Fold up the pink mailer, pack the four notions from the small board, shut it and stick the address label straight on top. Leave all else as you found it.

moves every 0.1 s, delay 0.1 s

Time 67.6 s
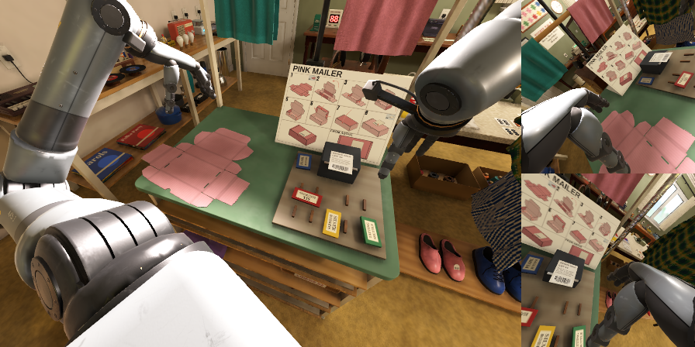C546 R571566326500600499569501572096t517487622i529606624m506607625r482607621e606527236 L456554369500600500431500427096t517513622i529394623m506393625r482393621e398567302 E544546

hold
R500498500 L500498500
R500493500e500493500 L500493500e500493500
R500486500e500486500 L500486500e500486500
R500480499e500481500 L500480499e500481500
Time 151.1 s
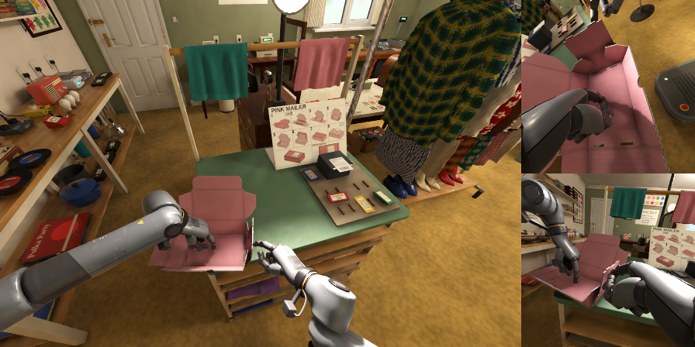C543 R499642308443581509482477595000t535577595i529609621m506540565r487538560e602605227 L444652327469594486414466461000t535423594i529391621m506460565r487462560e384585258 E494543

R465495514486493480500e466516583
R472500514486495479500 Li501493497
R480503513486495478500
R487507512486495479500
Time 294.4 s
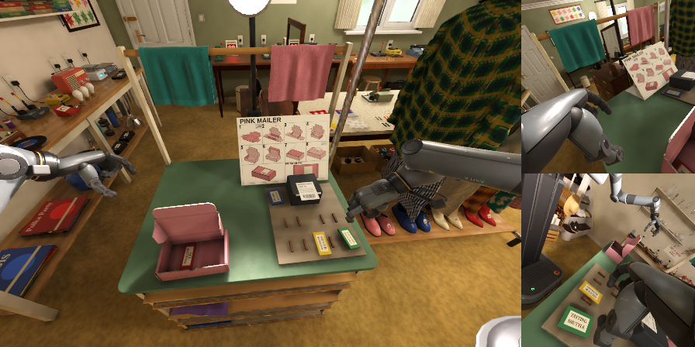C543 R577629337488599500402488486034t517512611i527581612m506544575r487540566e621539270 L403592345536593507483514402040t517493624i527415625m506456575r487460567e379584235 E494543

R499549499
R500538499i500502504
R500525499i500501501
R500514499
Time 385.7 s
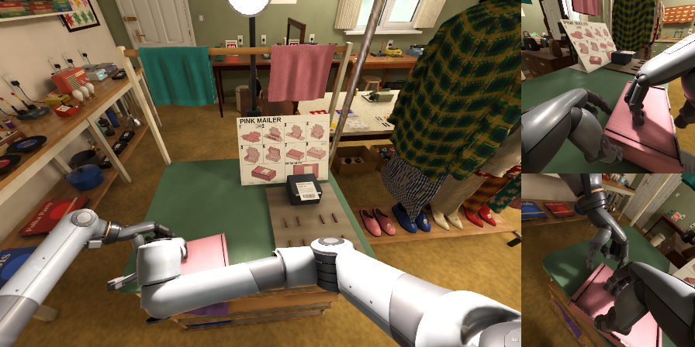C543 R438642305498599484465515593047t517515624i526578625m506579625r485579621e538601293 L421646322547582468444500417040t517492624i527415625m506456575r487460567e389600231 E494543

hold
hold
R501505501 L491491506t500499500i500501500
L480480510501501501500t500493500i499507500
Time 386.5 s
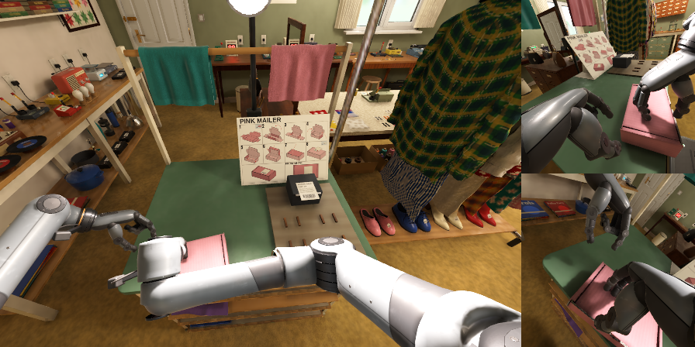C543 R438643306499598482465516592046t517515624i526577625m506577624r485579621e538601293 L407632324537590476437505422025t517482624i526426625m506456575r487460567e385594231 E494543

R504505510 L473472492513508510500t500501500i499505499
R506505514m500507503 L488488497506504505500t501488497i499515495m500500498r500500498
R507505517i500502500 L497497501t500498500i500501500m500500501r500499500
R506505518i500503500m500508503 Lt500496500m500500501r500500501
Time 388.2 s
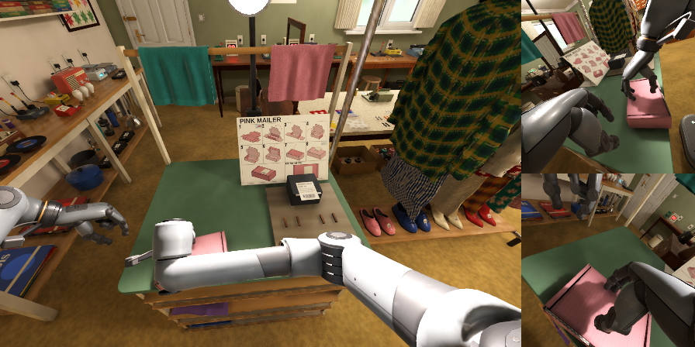C543 R442640316498599488465511593054t517515624i527581625m506590627r485579621e542600295 L397622321524596488429509430014t517475624i525433625m506456575r487460567e381589225 E494543

R502498472522500508500m500489498e510506496
R502499472522500508500m500489498e506506495
R502500473522500508500e502506494
R502503475522500508500e499505494
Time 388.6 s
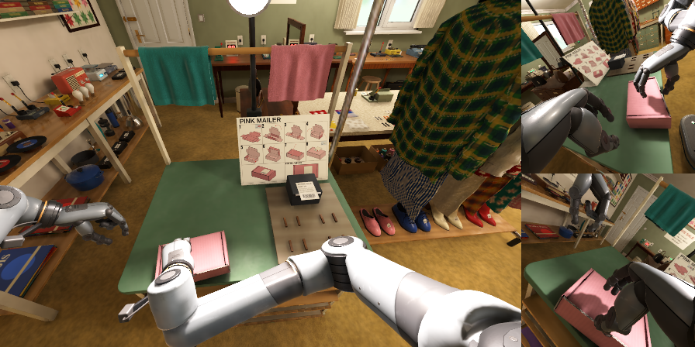C543 R442639306487597519466477591048t517515624i526579625m506580625r485579621e546602294 L397622321524596488429509430014t517475624i525433625m506456575r487460567e381589226 E494543

R501512481519500507500
R501520490514500505500
R500517498509500503500
R500509504504499502500
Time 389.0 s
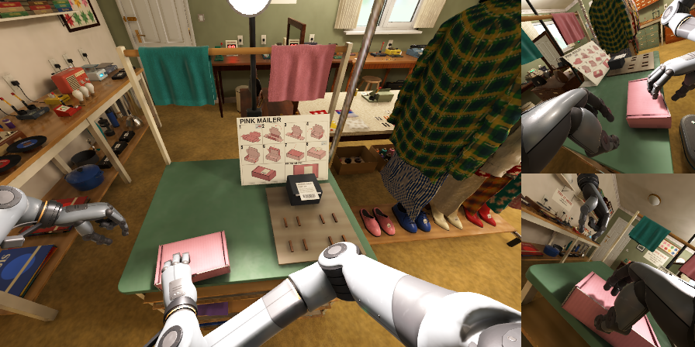C543 R442644300478588543469452582047t517515624i526579625m506579625r485579621e545605291 L397622321524596488429509430014t517475624i525433625m506456575r487460567e381589226 E494543

R499504507
R499502510500500500500
R499500512
R498500514
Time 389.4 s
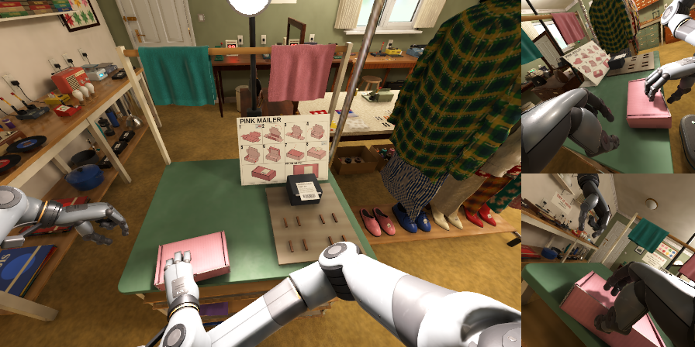C543 R442646303477586545469450581047t517515624i526579625m506579625r485579621e545605290 L397622321524596488429509430014t517475624i525433625m506456575r487460567e381589226 E494543

R498500515e500494506
R498500515e499494507
R498500515
R498500514
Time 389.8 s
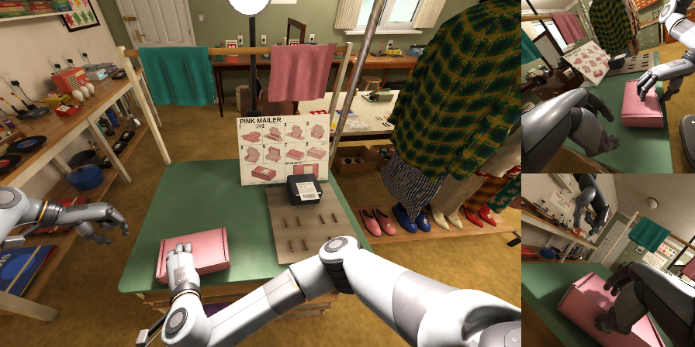C543 R441646310477587545469450581047t517515624i526579625m506579625r485579621e545603293 L397622321524596488429509430014t517475624i525433625m506456575r487460567e381588226 E494543

R499500509
hold
hold
hold
R501487495
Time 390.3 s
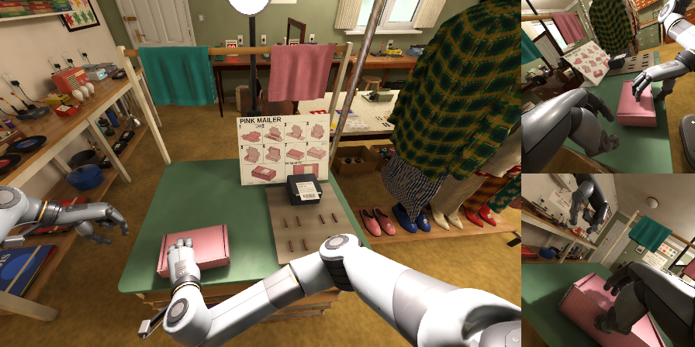C543 R440646313477587545469450581047t517515624i526579625m506579625r485579621e545602294 L397622321524596488429509430014t517475624i525433625m506456575r487460567e381589226 E494543

R504475490
R511467494e508493507
R520466503501502500500e516490511
R537475512502503500500e531491510
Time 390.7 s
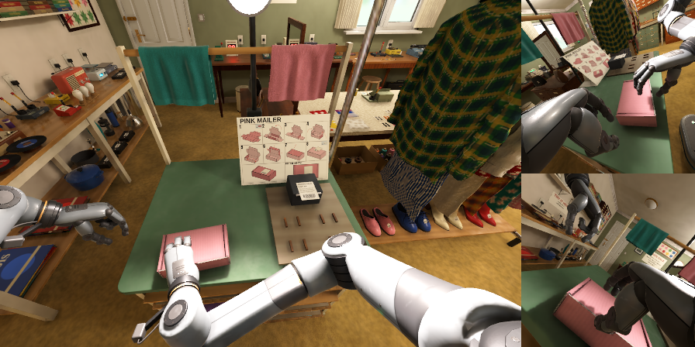C543 R443637310477587544469450581047t517515624i526579625m506579625r485579621e548601295 L397622321524596488429509430014t517475624i525433625m506456575r487460567e381589226 E494543

R552489517503504500500e547491507
R560494519503504500500e555488504
R562495518503505500500e556484500
R562496518503505499500e556480496
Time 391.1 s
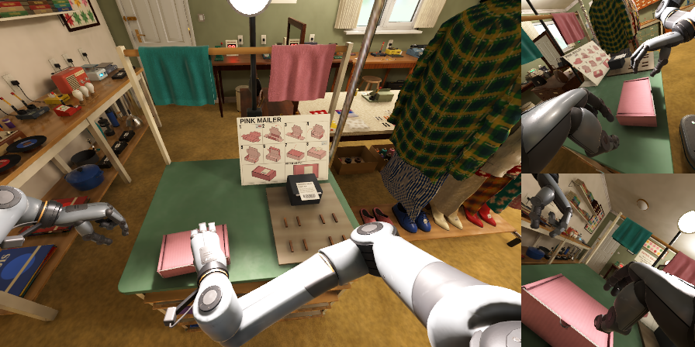C543 R463629317479585549473447581047t517515624i526579625m506579625r485579621e566596298 L397622321524596488429509430014t517475624i525433625m506456575r487460567e381589226 E494543

R561496519503505499500e556476492
R560497521503505500500e554473488
R559497523503505500500e552469485
R558499525503504500500e547467481
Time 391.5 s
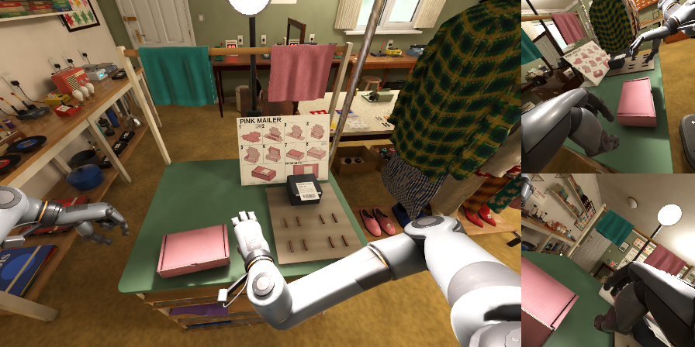C543 R489627325483583554479444580047t517515624i526579625m506579625r485579621e590586295 L397622321524596488429509430014t517475624i525433625m506456575r487460567e381589226 E494543

R557501527503504500500e541466479
R556502530502504500500e534466478
R555503532502504499500e529467478 L500500500
R554503532503504499500e523471479
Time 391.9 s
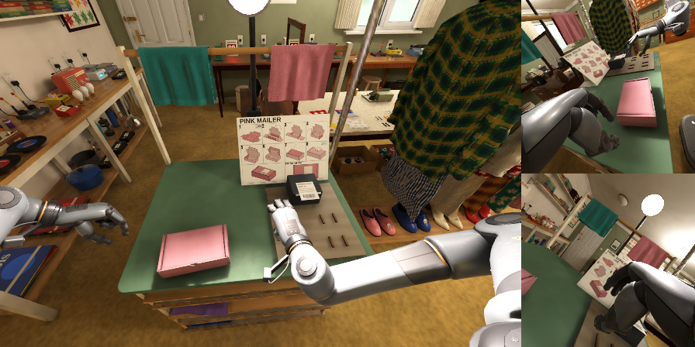C543 R514627337486581558484441579047t517515624i526579625m506579625r485579621e609571286 L397622321524596488429509430014t517475624i525433625m506456575r487460567e381589226 E494543

R555503532503505500500e519474480
R555503532503505500500e515477482
R553502532503504500500e512479484
R546502527502503500500e507484489
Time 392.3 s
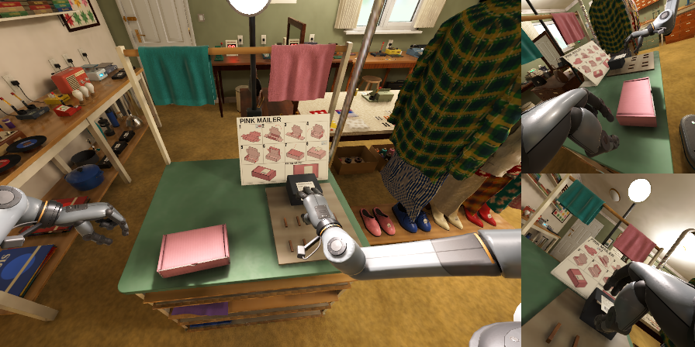C543 R538628351491578562489438577047t517515624i526579625m506579625r485579621e617559277 L397622321524596488429509430014t517475624i525433625m506456575r487460567e381589226 E494543

R536502521501503500500
R520501512501502500500
hold
hold
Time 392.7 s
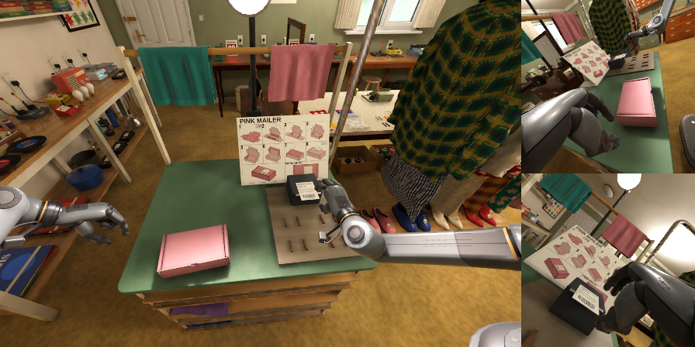C543 R554629360493577564492436576047t517515624i526579625m506579625r485579621e619554274 L397622321524596488429509430014t517475624i525433625m506456575r487460567e381589226 E494543

hold
R500500500
hold
R496506503
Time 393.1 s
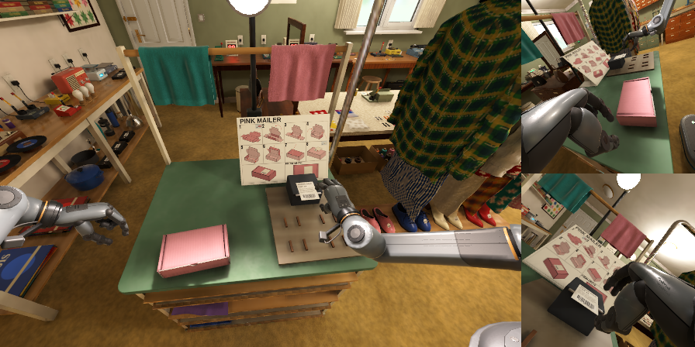C543 R554629360493577564492436576047t517515624i526579625m506579625r485579621e620554274 L397622321524596488429509430014t517475624i525433625m506456575r487460567e381589226 E494543

R490516508
R486521512
R487519514
R491513515
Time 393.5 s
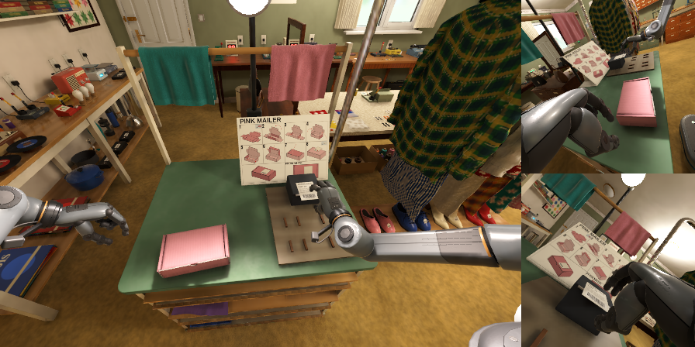C543 R550636364493577564492436576047t517515624i526579625m506579625r485579621e617560278 L397622321524596488429509430014t517475624i525433625m506456575r487460567e381589226 E494543

R496507516
R498501515
R499497511
R499496506
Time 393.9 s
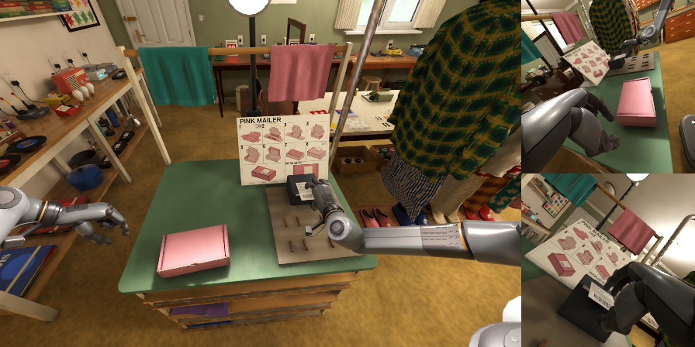C543 R548638371493577564492436576047t517515624i526579625m506579625r485579621e614565282 L397622321524596488429509430014t517475624i525433625m506456575r487460567e381589226 E494543

R500497503
hold
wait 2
R500500499t500504500i499494500m500495500r500495500
R500500498
